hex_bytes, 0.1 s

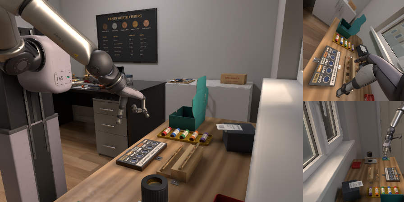R -59 204 628, 2 100 2, 85 -3 53, 61, tips 13 -11 103, 13 89 104, 5 36 62, -9 34 56. Base. Camera 1130, 0 23 97, 100 2 0

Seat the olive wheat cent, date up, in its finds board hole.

7EC7A987281A7B47E93FA800800800800800800800800800800800800800800800
